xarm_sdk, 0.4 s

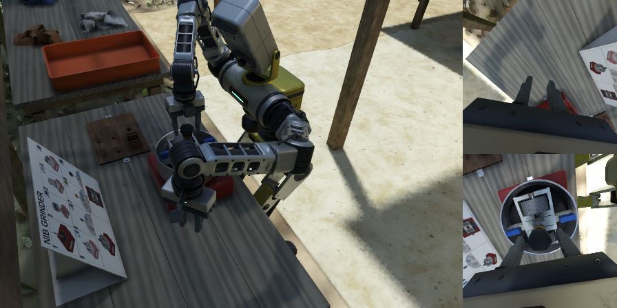R 334 48 250, -1 0 -100, -99 12 1, 62. L 500 410 281, 0 0 -100, 58 -82 0, 30. Base. Camera 709 898 990, -40 -62 -68, -86 52 3
right.set_servo_cartesian([334.3, 47.5, 249.6, 179.6, -0.1, -96.8])
right.set_gripper_position(481)
left.set_servo_cartesian([499.7, 410.4, 281.2, 179.9, -0.2, 35.2])
left.set_gripper_position(234)
base.move(0.0, 0.0, 0.0)

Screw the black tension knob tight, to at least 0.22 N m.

right.set_servo_cartesian([334.5, 47.5, 263.8, 179.6, -0.1, -97.0])
left.set_servo_cartesian([499.8, 410.4, 281.1, 179.9, -0.2, 35.2])
base.move(0.1, 0.0, 0.0)
